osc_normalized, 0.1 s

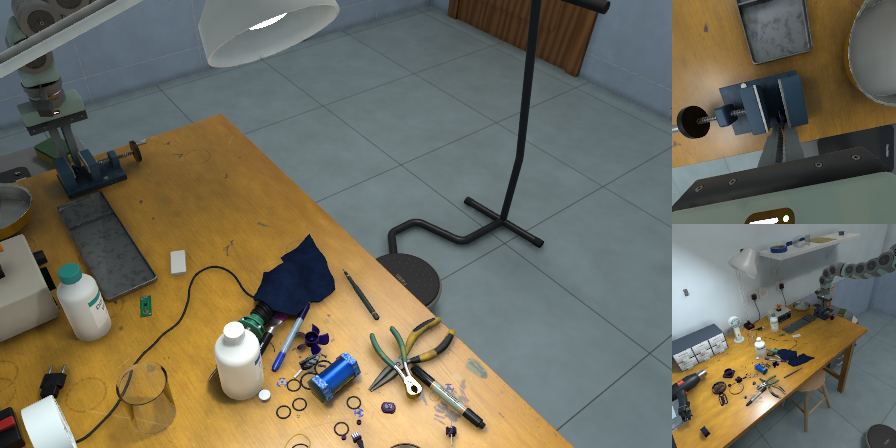R 654 -10 28, -1 0 -100, 100 2 -1, 7. Base. Camera 758 1115 749, -42 -61 -67, -83 56 1

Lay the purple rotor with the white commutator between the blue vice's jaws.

[0.005, -0.001, -0.004, 0.000, 0.000, 0.000, 0.89, 0.000, 0.000, 0.000]
